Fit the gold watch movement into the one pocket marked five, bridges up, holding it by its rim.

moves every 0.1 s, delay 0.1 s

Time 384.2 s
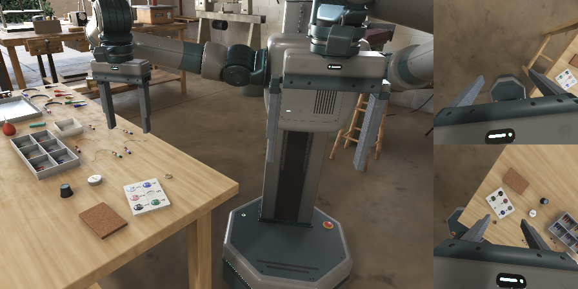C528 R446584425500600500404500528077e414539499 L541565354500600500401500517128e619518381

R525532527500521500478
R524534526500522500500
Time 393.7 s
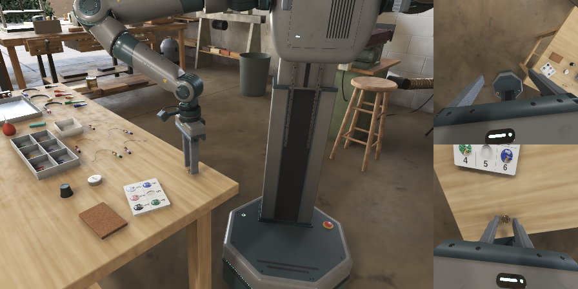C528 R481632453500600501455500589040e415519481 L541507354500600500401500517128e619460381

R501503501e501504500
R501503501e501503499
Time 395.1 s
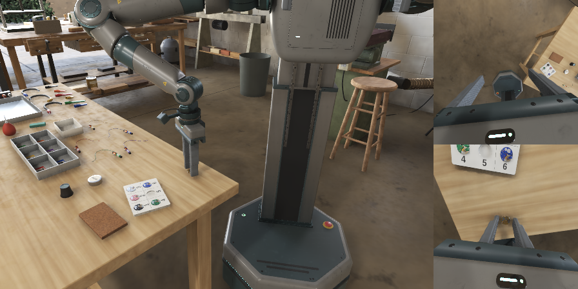C528 R481633453500600500455500589040e415520481 L541507354500600500401500517128e619460381

hold
hold
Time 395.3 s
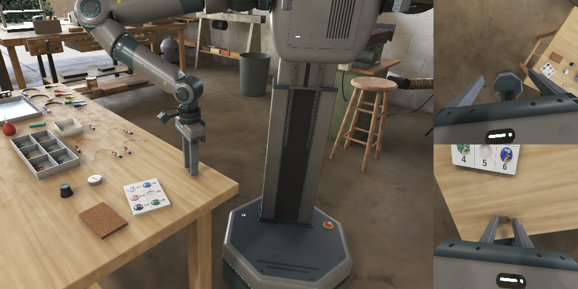C528 R481633453500600500455500589040e415520481 L541507354500600500401500517128e619460381

R501499500500500500480
hold
hold
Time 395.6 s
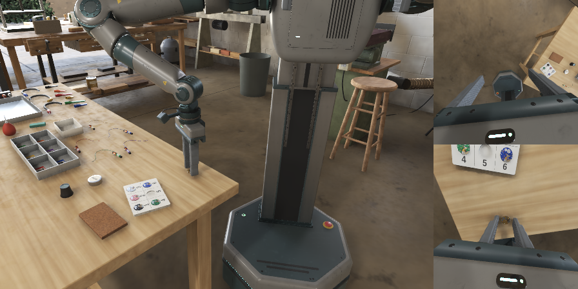C528 R481633453500600501455500589025e415520481 L541507354500600500401500517128e619460381

hold
hold
hold
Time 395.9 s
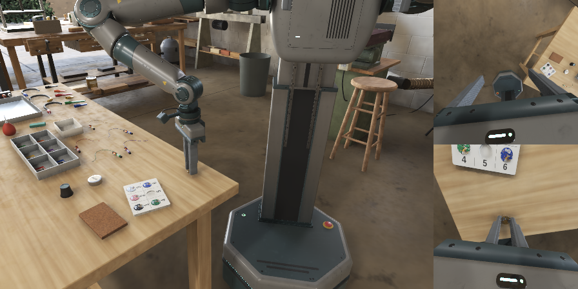C528 R481633452500600501455500589025e415520481 L541507354500600500401500517128e619460381

R499494498
R495489494
R486484482
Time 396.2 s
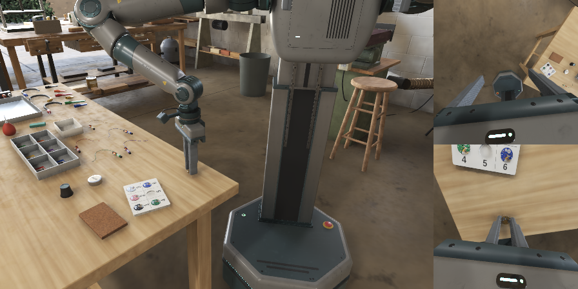C528 R481632452500600501455500589025e415519481 L541507354500600500401500517128e619460381

R476484471
R468487461
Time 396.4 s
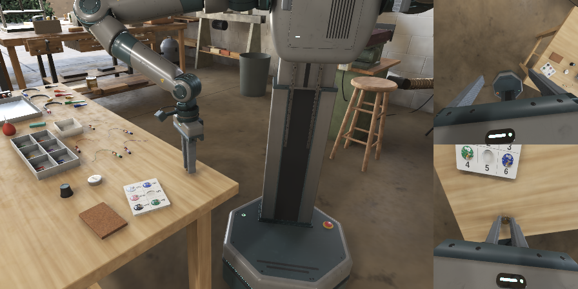C528 R478629449500600500455500589025e414516483 L541507354500600500401500517128e619460381

R464492456
R463496455
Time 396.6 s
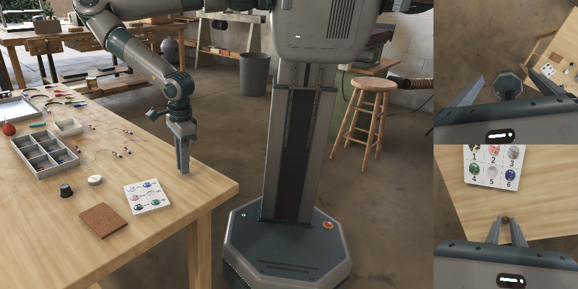C528 R474627444501600501455500589025e414515484 L541507354500600500401500517128e619460381

R464499455e501493487
R467502459e502494483
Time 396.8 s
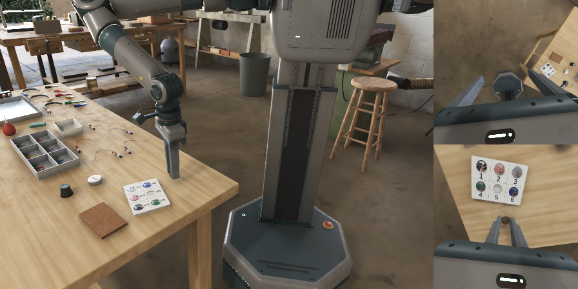C528 R465627434501600501455499589025e414512482 L541507354500600500401500517128e619460381

R472504465
R480505477
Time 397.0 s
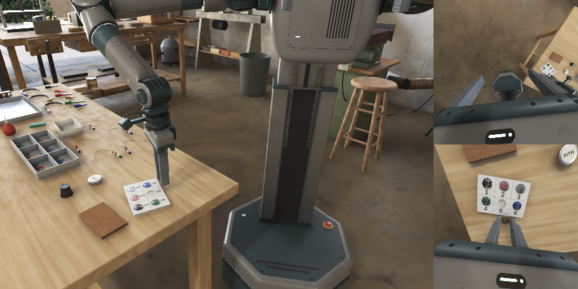C528 R459627427501600501455500589025e414511479 L541507354500600500401500517128e619460381

R489506486
R495504494
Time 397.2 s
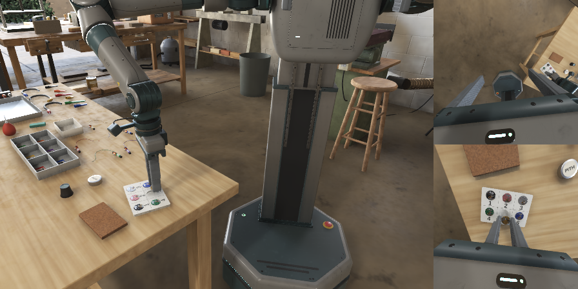C528 R456629422501600501455500589025e415512478 L541507354500600500401500517128e619460381

hold
hold
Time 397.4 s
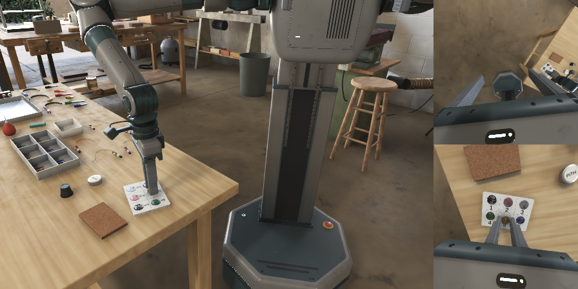C528 R455630421500600501455500589025e415512477 L541507354500600500401500517128e619460381

hold
hold
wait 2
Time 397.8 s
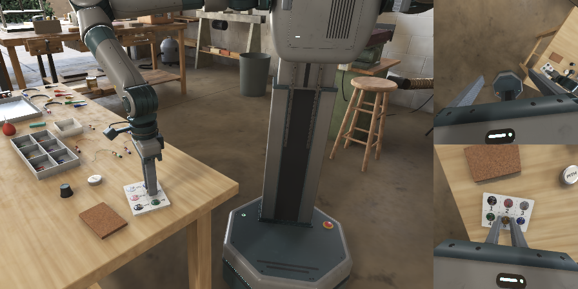C528 R455630421500600501455500589025e415512477 L541507354500600500401500517128e619460381

R501500501
hold
R501501500
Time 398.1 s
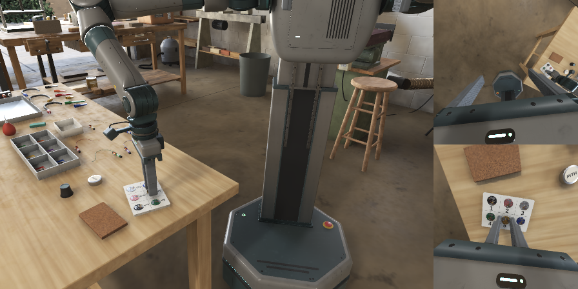C528 R455630421500600501455500589025e415512477 L541507354500600500401500517128e619460381

R501501500
R501501500
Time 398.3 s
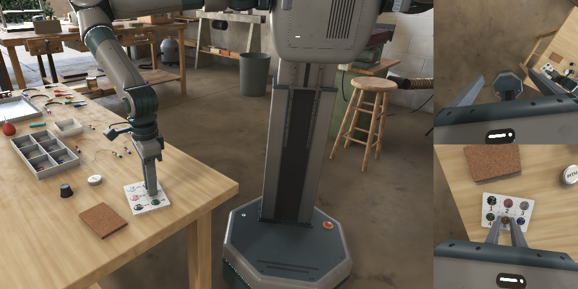C528 R455630421500600501455500589025e415512477 L541507354500600500401500517128e619460381

R501501501
R501501501
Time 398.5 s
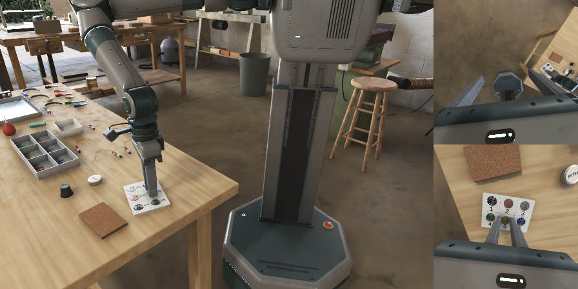C528 R455631421500600501455500589025e415512477 L541507354500600500401500517128e619460381

R501501501
R501501501
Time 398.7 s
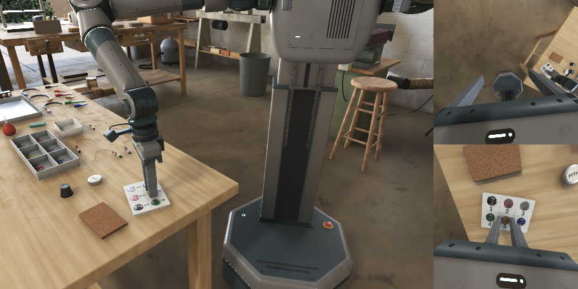C528 R455631421500600501455500589025e415513477 L541507354500600500401500517128e619460381

R501501501
hold
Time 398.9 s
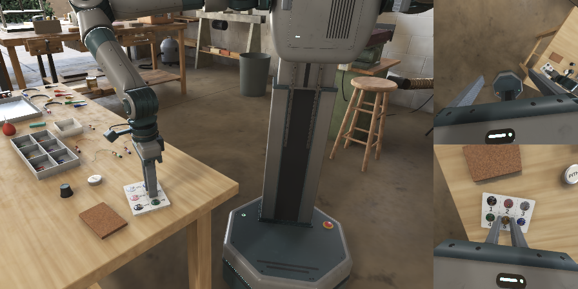C528 R455631421500600500455500589025e415513477 L541507354500600500401500517128e619460381

R501501501
R501499501
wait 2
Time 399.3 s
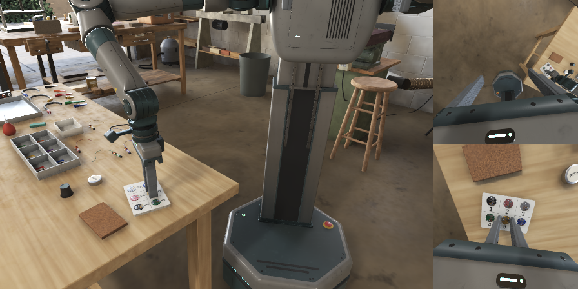C528 R455631421500600500455500589025e415513477 L541507354500600500401500517128e619460381

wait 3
R501499501500500500510
R501499500500501500507
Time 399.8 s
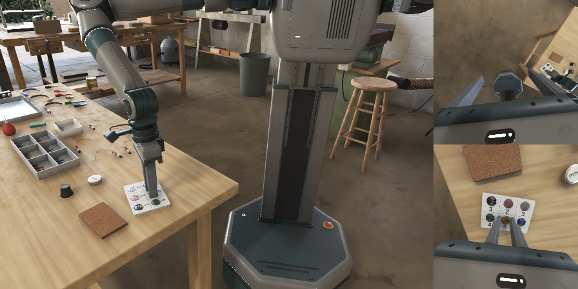C528 R455631421500600500455500589025e415513477 L541507354500600500401500517128e619460381

hold
hold
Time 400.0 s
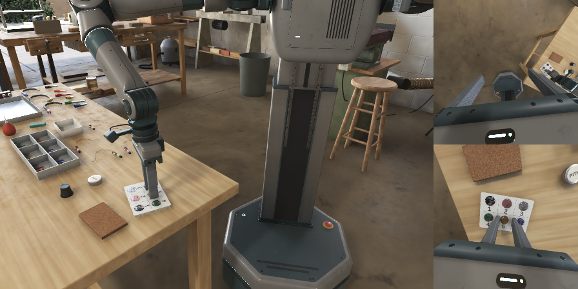C528 R455631421501600500455500589032e415513477 L541507354500600500401500517128e619460381

R501498501
R501493501
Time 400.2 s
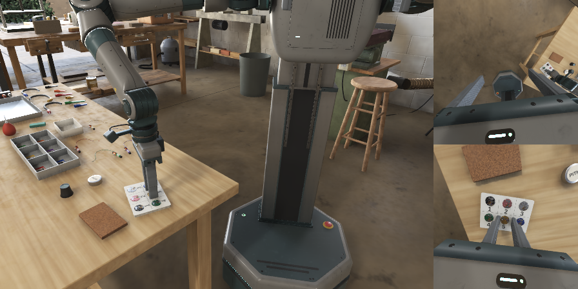C528 R455631421501600500455500590032e415513477 L541507354500600500401500517128e619460381

R501485501
R502471501
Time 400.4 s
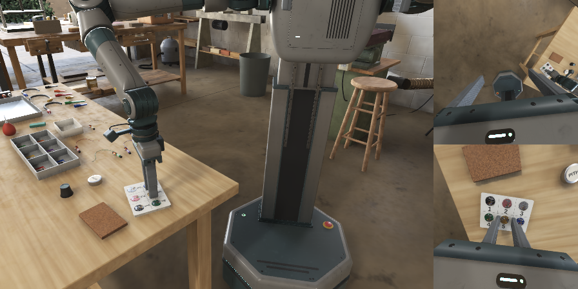C528 R455630421500600501455500590032e415513477 L541507354500600500401500517128e619460381

R504460502
R507452504
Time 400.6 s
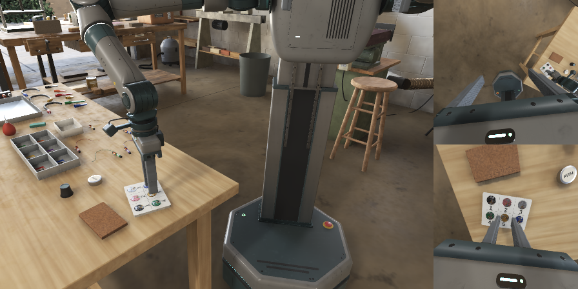C528 R455625421500600500456500590032e415511479 L541507354500600500401500517128e619460381

R510451506
R512456507
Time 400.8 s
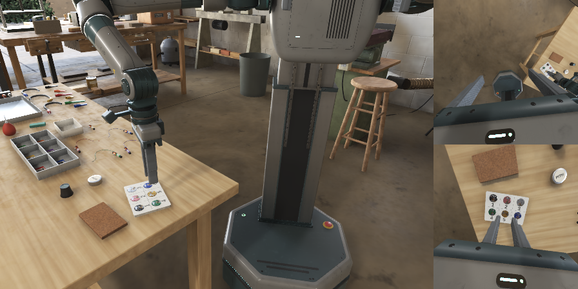C528 R457615422500600500455500590032e413508484 L541507354500600500401500517128e619460381

R512463507
R510474505
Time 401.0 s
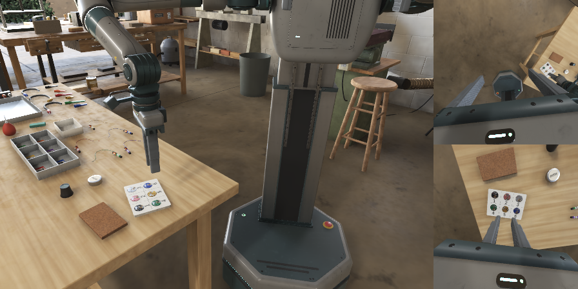C528 R459608423500600500455500590032e413506486 L541507354500600500401500517128e619460381

R508483504
R505491502
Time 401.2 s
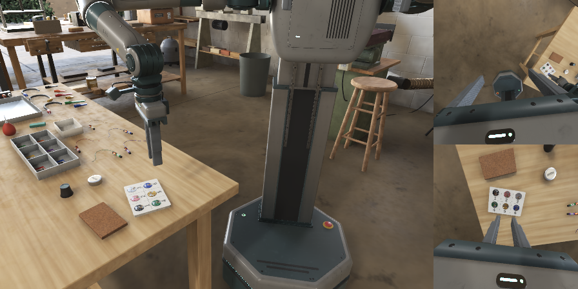C528 R460605424500600500455500590032e413505487 L541507354500600500401500517128e619460381

hold
hold
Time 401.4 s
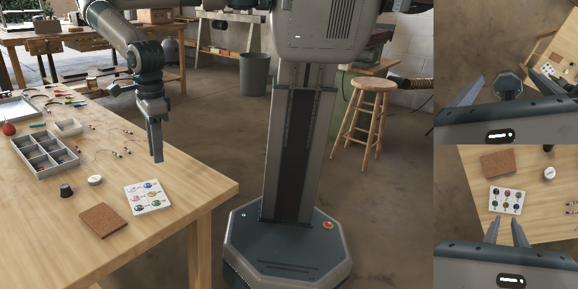C528 R460604424500600500455500590032e413505487 L541507354500600500401500517128e619460381

hold
hold
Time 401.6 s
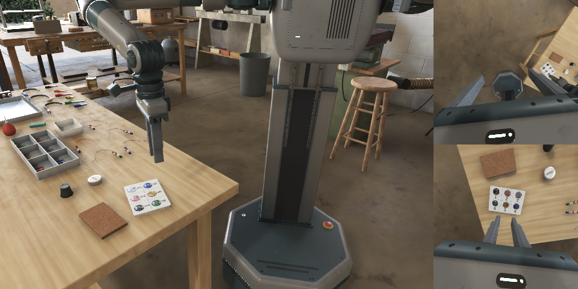C528 R460604424500600500455500590032e413505487 L541507354500600500401500517128e619460381

hold
hold
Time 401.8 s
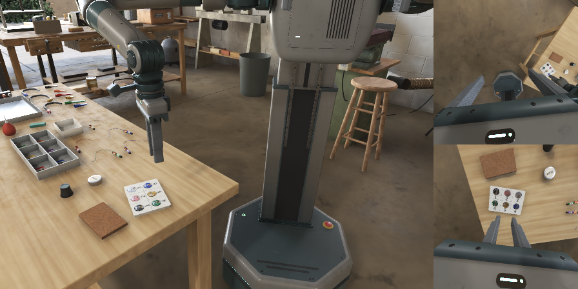C528 R460604424500600500455500590032e413505487 L541507354500600500401500517128e619460381

hold
hold
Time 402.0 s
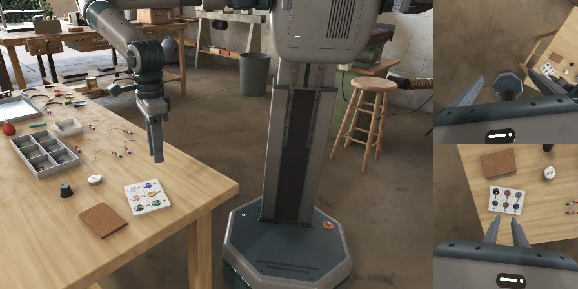C528 R460604424500600500455500590032e413505487 L541507354500600500401500517128e619460381

hold
hold
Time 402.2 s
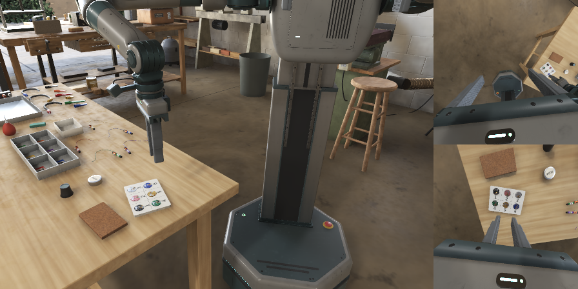C528 R460604424500600500455500590032e413505487 L541507354500600500401500517128e619460381

done
